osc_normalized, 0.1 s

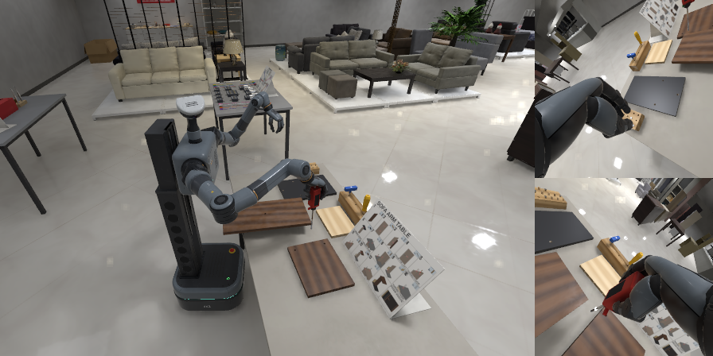R 632 -213 1003, 0 -2 -100, 86 51 -1, 35, tips 17 23 123, 26 75 124, 6 75 125, -15 69 121. L 467 406 1067, -2 0 -100, -90 43 1, 11, tips 17 -33 124, 25 -60 125, 6 -61 125, -14 -60 121. Base. Camera 426 -1244 1799, -1 83 -56, 100 0 -1

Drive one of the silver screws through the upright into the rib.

[-0.002, -0.003, 0.001, 0.000, 0.000, 0.000, 0.57, 0.000, 0.000, 0.000, 0.000, 0.000, 0.000, 0.000, 0.000, 0.000, 0.000, 0.000, 0.000, 0.001, -0.004, 0.002, 0.000, 0.000, 0.000, 0.77, 0.000, 0.000, 0.000, 0.000, 0.000, 0.000, 0.000, 0.000, 0.000, 0.000, 0.000, 0.000, -0.157, 0.001, -0.034]
